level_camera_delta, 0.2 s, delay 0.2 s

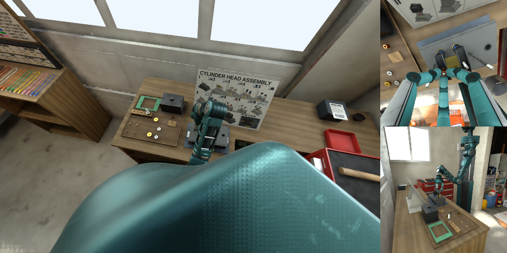R 52 645 354, 0 100 1, 52 1 -85, 8, tips 0 -14 153, 13 8 153, -7 4 152. Base. Head -39 61. Camera 1650, 0 88 48, 100 0 0

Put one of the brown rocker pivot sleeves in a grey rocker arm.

R500500500500500500503t500499500i502501500m499501500 B500500500
